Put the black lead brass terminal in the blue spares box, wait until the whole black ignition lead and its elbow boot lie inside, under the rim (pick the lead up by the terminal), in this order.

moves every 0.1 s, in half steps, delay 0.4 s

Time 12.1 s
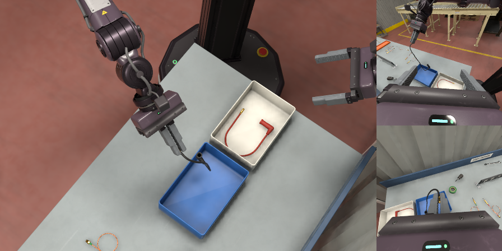C568 R517822363548564441422500437005e450788471 L592802401414550507518518597110e682773470

hold
hold
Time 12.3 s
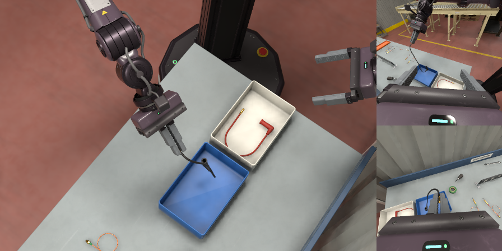C568 R517822363548564441422500437005e450788471 L592802401414550507518518597110e682773470

hold
hold
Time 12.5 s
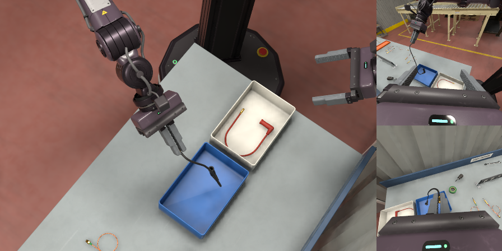C568 R517822363548564441422500437005e450788471 L592802401414550507518518597110e682773470

hold
hold
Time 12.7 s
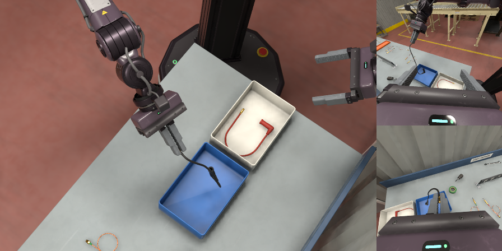C568 R517822363548564441422500437005e450788471 L592802401414550507518518597110e682773470

hold
hold
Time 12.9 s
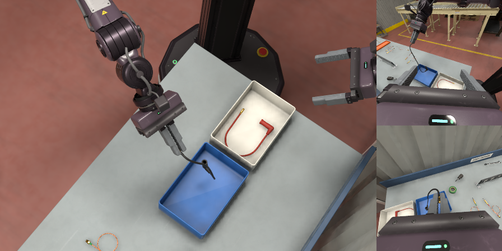C568 R517822363548564441422500437005e450788471 L592802401414550507518518597110e682773470

hold
hold
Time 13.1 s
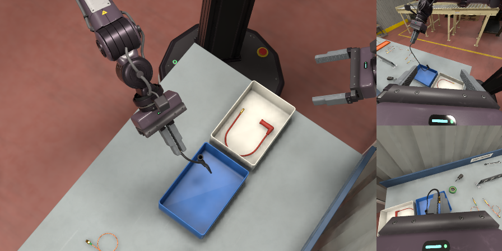C568 R517822363548564441422500437005e450788471 L592802401414550507518518597110e682773470

hold
hold
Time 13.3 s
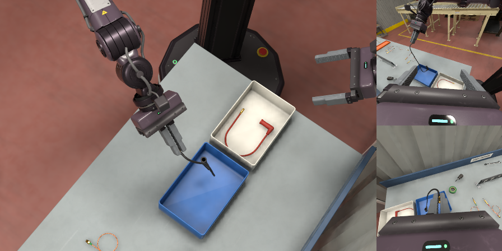C568 R517822363548564441422500437005e450788471 L592802401414550507518518597110e682773470

hold
hold
